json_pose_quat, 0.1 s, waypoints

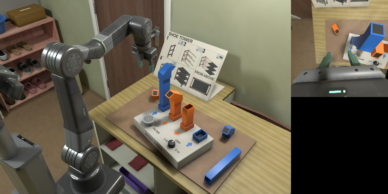R 509 -54 305, 19 6 -98, -10 -99 -8, 54. Base. Camera -361 -626 956, 65 44 -62, 53 -85 -5
{"arm": {"position": [0.509, -0.054, 0.305], "rotation": [0.034, -0.994, 0.053, -0.092], "gripper": 0.054}, "base": [0.000, 0.000, 0.000]}

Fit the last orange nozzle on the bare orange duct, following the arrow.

{"arm": {"position": [0.608, -0.029, 0.261], "rotation": [0.048, -0.984, -0.057, -0.162]}}
